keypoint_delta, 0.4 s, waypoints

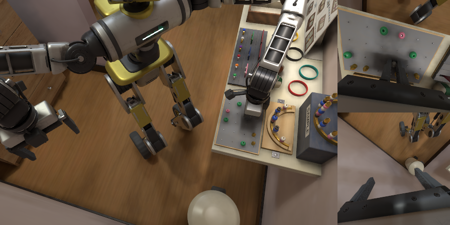R -340 541 222, 0 100 0, 82 0 57, 110. L 217 790 405, 0 100 0, 28 1 96, 14. Base. Camera 812, -8 88 47, 100 9 0

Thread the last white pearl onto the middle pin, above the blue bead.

L508468496499500496502500504 B500500500
